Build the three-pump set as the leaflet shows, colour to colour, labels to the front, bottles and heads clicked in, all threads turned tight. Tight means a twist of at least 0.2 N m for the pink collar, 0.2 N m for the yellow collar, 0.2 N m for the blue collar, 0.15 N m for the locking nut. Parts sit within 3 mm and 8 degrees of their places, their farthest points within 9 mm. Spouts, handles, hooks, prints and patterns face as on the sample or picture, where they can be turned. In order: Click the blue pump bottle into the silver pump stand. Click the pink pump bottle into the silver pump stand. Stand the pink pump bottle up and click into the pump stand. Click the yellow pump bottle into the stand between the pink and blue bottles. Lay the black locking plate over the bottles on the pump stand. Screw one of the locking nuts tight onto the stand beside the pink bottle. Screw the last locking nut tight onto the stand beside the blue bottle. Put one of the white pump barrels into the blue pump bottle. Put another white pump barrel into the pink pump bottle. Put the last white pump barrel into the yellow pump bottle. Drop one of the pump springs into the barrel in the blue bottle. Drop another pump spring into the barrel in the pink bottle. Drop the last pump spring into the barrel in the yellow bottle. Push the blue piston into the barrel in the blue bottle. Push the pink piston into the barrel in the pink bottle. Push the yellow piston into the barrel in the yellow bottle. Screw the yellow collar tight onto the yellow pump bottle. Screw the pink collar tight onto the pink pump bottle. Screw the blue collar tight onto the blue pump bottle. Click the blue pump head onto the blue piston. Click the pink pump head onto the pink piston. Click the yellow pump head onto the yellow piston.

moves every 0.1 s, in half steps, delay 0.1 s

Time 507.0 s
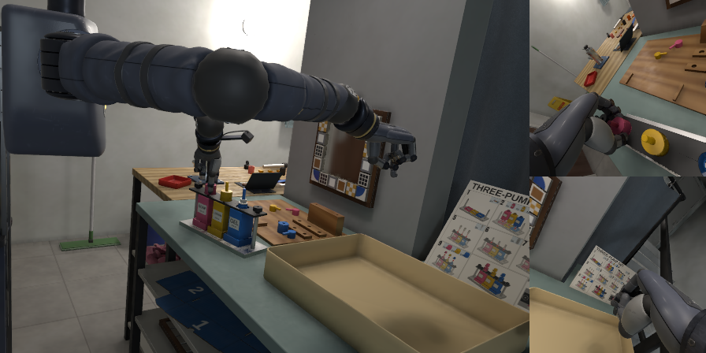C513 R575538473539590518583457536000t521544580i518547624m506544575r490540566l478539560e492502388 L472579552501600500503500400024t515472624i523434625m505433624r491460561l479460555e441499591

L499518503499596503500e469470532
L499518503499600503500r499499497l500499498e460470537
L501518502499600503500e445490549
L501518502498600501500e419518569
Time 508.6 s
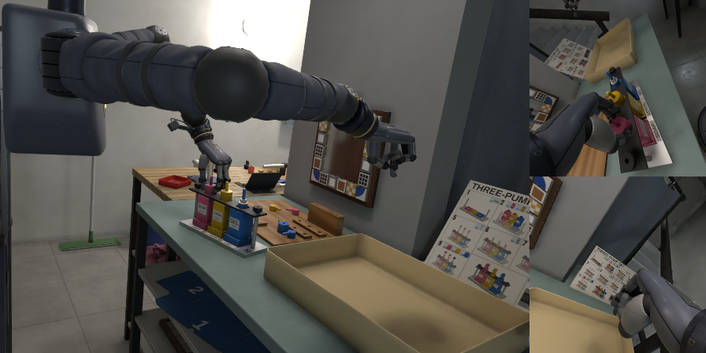C513 R575538473539590518583457536000t521544580i518547624m506544575r490540566l478539560e492502388 L472579553500600500415500553022t525472624i523433625m505437623r490457556l478458551e410480610

L495508496t500501500i500499500m500499500
L497504495t499502500i500498500m500498500e499506503
L497500495t499503500i500497500m500496500e497506504
L495496496t499504500i500496500m500495501e495504503
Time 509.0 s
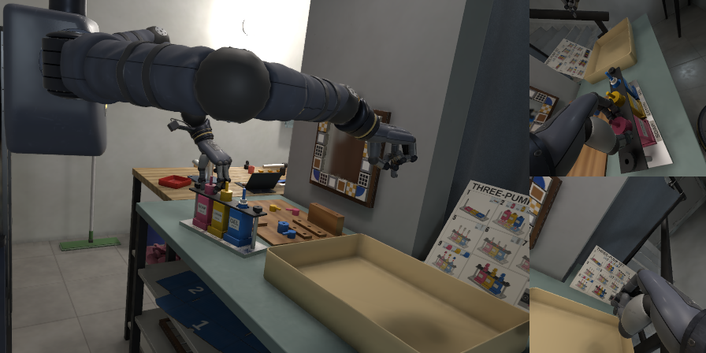C513 R576538473539590518583457536000t521544580i518547624m506544575r490540566l478539560e492502388 L472579552500600500416500554025t526474624i523432625m505437623r490457556l478458551e409480611

L495494496498498501500t495505501m501491502r500501502l500500502e489510508
L498494492498472501500t493504501i501497501m501490503r500502506l501502505e474556523
L500498496500440500500t493502501m502493502r500502504l500501503e463602533
L500500504502422499500t495501500m501498500r500503504l501502505
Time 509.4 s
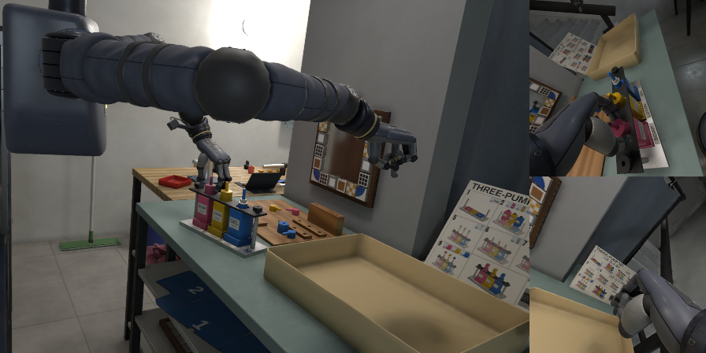C513 R576538473539590518583457536000t521544580i518547624m506544575r490540566l478539560e492502388 L471578551499600500412500547037t521479624i523428625m505428625r490458558l478459553e406486613

L501498506502418499500t497500500r500502504
L501500502500418500500t498500500m500501500
L501500497500424500500l500500502
L501500497502450499500t499500500r500499501
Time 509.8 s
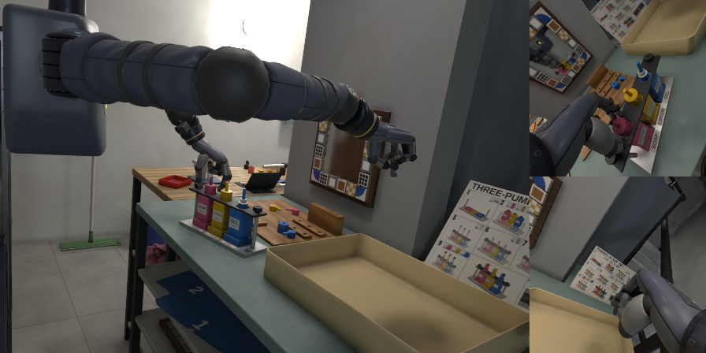C513 R575538473539590518583457536000t521544580i518547624m506544575r490540566l478539560e492502388 L471578552500600499401500489039t516480625i524427626m506426625r490461564l479461558e407501615

Lr500499501
Lr500499501
Lr500500501
L500500500500500500500
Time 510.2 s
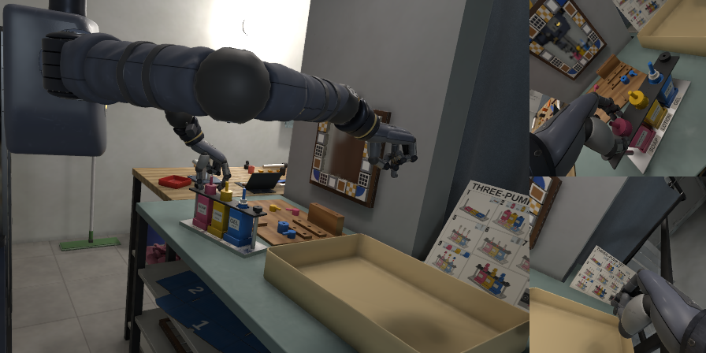C513 R576538473539590518583457536000t521544580i518547624m506544575r490540566l478539560e492502388 L471578552500600500406500467039t515480625i524427626m506426625r490460565l479461560e413504613

hold
Lt500494500i500506500m500505500
L500502500500504500500
L500502500500506500500t500494500i500506500m500505500
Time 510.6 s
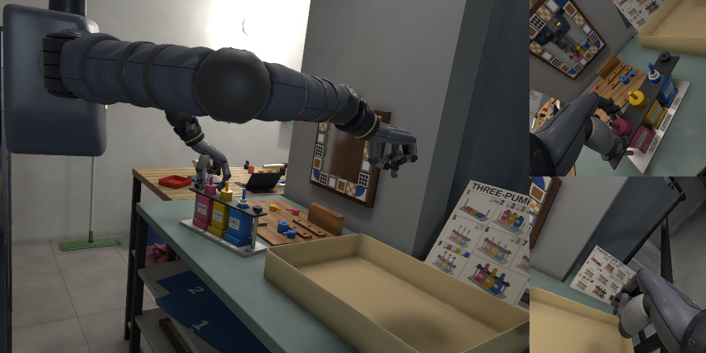C513 R576538473539590518583457536000t521544580i518547624m506544575r490540566l478539560e492502388 L472578552500600500406500467036t515479625i524428626m506427625r490460566l479461560e413504613

L498502501500506500500t499500500i500504500m500505500
L500500500500504500500t500494498i500503499m500502499
L500500500500504500500t501484495i499507497m500506497r500499498l500500498
L500504500500506500500t502474491i498512496m499510495r500500497e498494501
